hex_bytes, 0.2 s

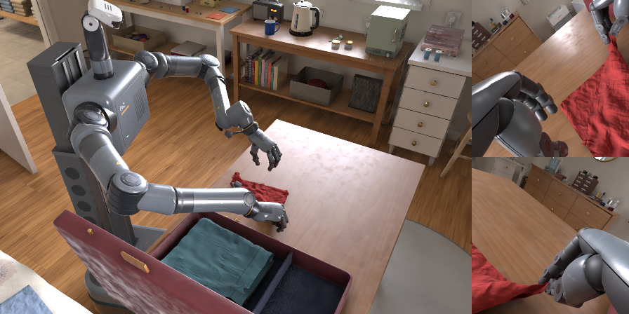R 126 1012 923, 26 95 19, 97 -25 -6, 0, tips 12 46 121, 24 48 124, 6 53 128, -13 48 121. L 93 953 1165, 7 100 -3, -84 8 53, 40, tips 17 -18 123, 26 -75 125, 6 -75 125, -15 -75 121. Base. Camera 1054, -1 62 79, 100 2 0

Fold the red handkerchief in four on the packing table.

800800800800800800FFF80080080080080080080080080080080080081B71383E7C080296093E800800800800800800800800800800800800800800800
